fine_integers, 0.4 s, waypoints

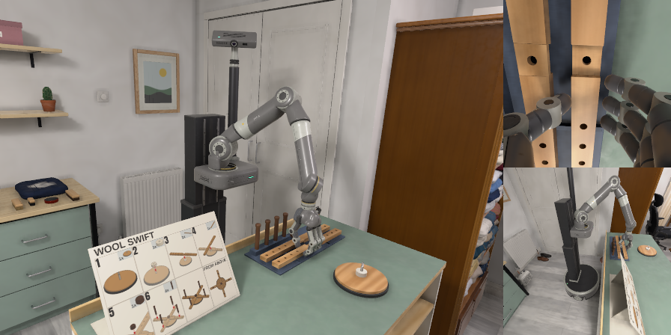R 547 52 46, 0 -1 -100, 100 1 0, 40, tips 0 -33 176, 30 30 178, 0 31 178, -30 31 178. Base. Camera 1265 -997 710, -69 68 -25, 70 72 4
54690,5220,4554,22055,22320,-72,4022,0,-3285,17550,3034,3048,17814,0,3066,17807,-3034,3061,17771,0,0,0

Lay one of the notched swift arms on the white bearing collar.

54654,5155,3972,22038,22310,-37,3832,0,-3109,17556,3034,2748,17814,0,2766,17807,-3034,2880,17775,2,0,0
